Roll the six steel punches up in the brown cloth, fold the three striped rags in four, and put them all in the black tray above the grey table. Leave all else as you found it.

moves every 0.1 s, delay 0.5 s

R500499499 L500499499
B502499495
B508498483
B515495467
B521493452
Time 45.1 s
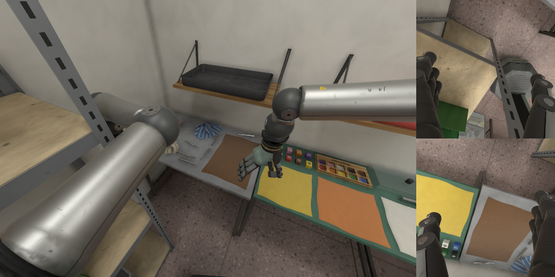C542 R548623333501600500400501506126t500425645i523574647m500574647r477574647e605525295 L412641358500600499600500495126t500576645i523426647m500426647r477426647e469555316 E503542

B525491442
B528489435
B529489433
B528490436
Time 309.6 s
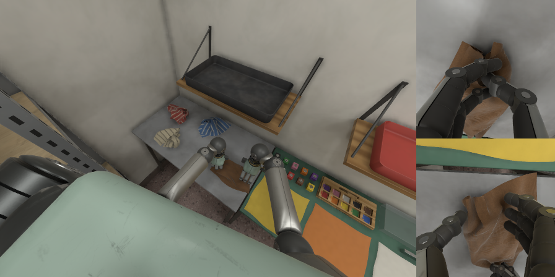C555 R553699331500600500452500412048t500467645i523531647m500532647r477531647e558633243 L513704346507599508524490597000t500503642i523512641m500487649r477509641e454637271 E523554

R500505498t500511497i500494499m500495499r500494499
R499505498t500501500i500499500m500499500r500499500
R499505497m500498500
R499504497
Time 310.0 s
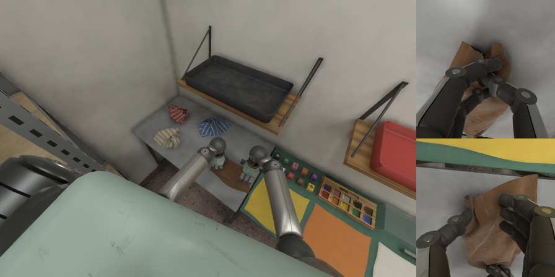C555 R552701330501600502455502411036t500473645i523525647m500527646r477526647e558634241 L513704346507599508524490596000t500503642i523512641m500487649r477509641e454637271 E523554

R499503496
R498503496
R498503496
R499504497
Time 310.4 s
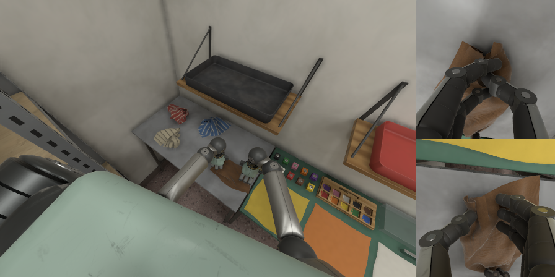C555 R552703330501600503456503410028t500478644i523522646m500524646r477522646e559634241 L513704346507599508524490597000t500503642i523512641m500487649r477509641e454637271 E523554

R500504499
hold
hold
hold
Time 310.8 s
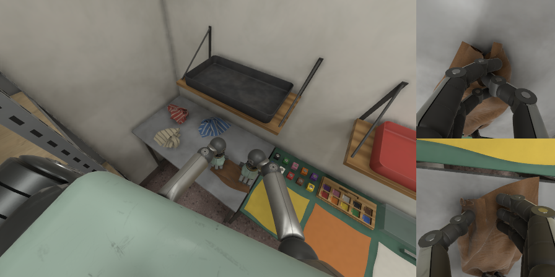C555 R551705328501600503455503411030t500475645i523523647m500523646r477523647e560634240 L513704346507599508524490596000t500503642i523512641m500487649r477509641e454637271 E523554

Rt500503500i500496500m500497500r500496500
R500500500t500504500i500495500m500496500r500495500
Ri500495500m500496500r500495500
R500500500t500504500i500495500m500496500r500495500
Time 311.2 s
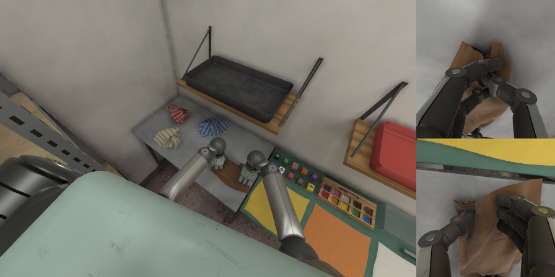C555 R551706328501600503455503411030t500475645i523523647m500523646r477523647e560634240 L513704346507599508524490597000t500503642i523512641m500487649r477509641e454637271 E523554

R500500500t500504500i500495500m500496500r500495500
R501500500t500504500i500495500m500496500r500495500
R501500500t500504500i500495500m500496500r500494500
R500500500t500504501i500495500m500496501r500494500
R500500501t500504501i500495500m500496501r500494500
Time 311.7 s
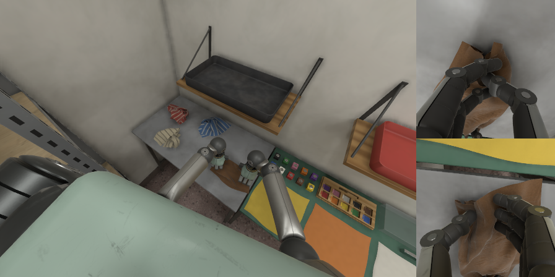C555 R551706329501600503455503411023t500478645i523518647m500519646r477518647e560634241 L513704346507599508524490597000t500503642i523512641m500487649r477509641e454637271 E523554

Rt500504500i500495500m500495500r500493499
Rt500505500i500495500m500494500r500492499
R501500501t500506500i500495500m500494500r500492499
Ri500494500m500494500r500492499
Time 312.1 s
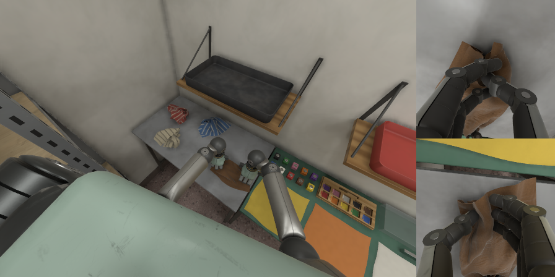C555 R552706329501600503455503411015t500482645i523512647m500515647r477514647e560634241 L513704346507599508524490596000t500503642i523512641m500487649r477509641e454637271 E523554

R500501500t500506499i500494499m500493499r500497498
Rt500502499i500495500m500493499
Rt500503499i500499500m500497499r500495498
Rt500510496i500497498m500494497r500491497
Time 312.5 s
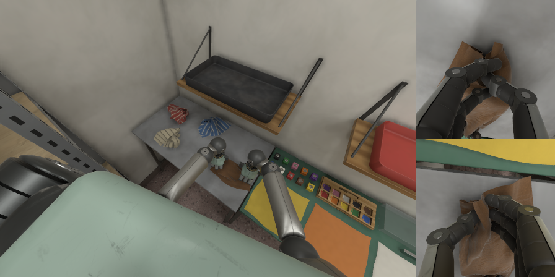C555 R552706330501600503456503410006t500486645i523507647m500509647r477510648e561633242 L513704346507599508524490596000t500503642i523512641m500487649r477509641e454637271 E523554

Rt500517492i500494496m500491495r500487495
Rt500522489i500491495m500488494r500485494
hold
Rt500518491i500496498
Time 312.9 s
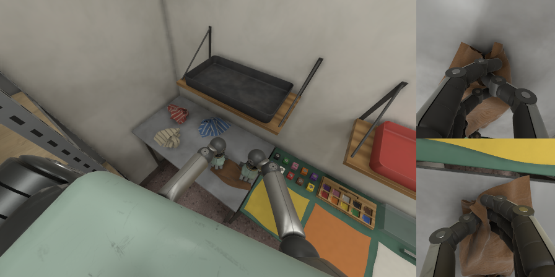C555 R552706330501600503456503410002t500487646i523502647m500506648r477510648e561633242 L513704346507599508524490596000t500503642i523512641m500487649r477509641e454637271 E523554

Rt500513494i500501500m500488495r500493497
Rt500509496i500504502m500490496r500495498
Rt500505498i500506503m500493497r500498499
Rt500504499m500493498
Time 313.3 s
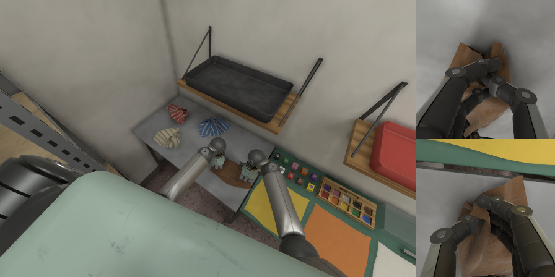C555 R552706330501600503456503410000t500491644i523495643m500509648r477504646e561633242 L513704346507599508524490596000t500503642i523512641m500487649r477509641e454637271 E523554

Rt500504498
Rr500497499
hold
hold
hold
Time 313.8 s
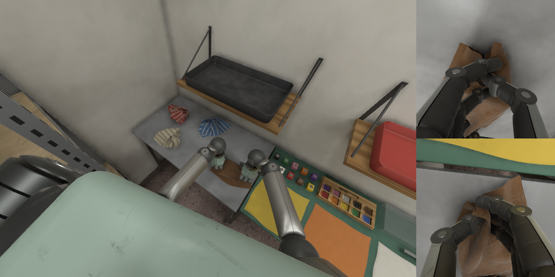C555 R552706330501600503456503410001t500490644i523498644m500509648r477504646e561633242 L513704346507599508524490596000t500503642i523512641m500487649r477509641e454637271 E523554

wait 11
R500497500501500500500 L500498499
R500494500503500499500 L500496500
R500492499503500499500t500506498 L500495500501501500500
R499491499503500500500m500493497r500497499 L500495499501501499500
R499491499503501500500t500507497i500499500r500497499 L500494499501500499500
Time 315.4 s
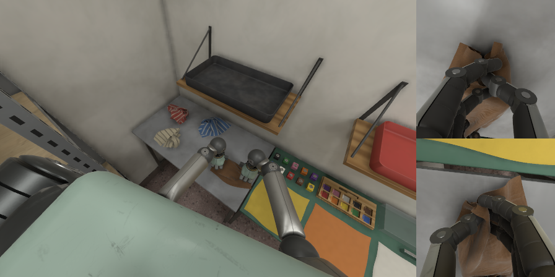C555 R552706330501600503456503410001t500490645i523500645m500508648r477504646e561633242 L513704346507599508524490596000t500503642i523512641m500487649r477509641e454637271 E523554

R500491499503501500500t500508497m500492497r500497499 L501493500
R500492499503500500500t500509496i500498499r500497499 L501493500501500499500
R500493499504500499500t500510496m500491496 L500493500502499498500
R500492500504500499500t500511495i500498499m500490496r500497498 L500493500503499498500
